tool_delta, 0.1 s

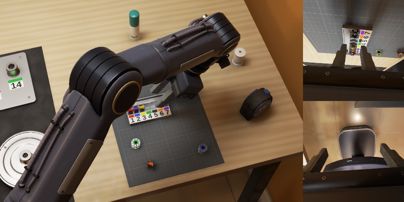R 129 828 142, 0 100 0, 35 0 -94, 110. L 32 992 593, -51 85 -14, 26 0 -97, 28. Camera 1042, 1 86 50, 100 -2 0

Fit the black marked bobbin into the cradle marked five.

R500500500500500500500 L511501501500514500500
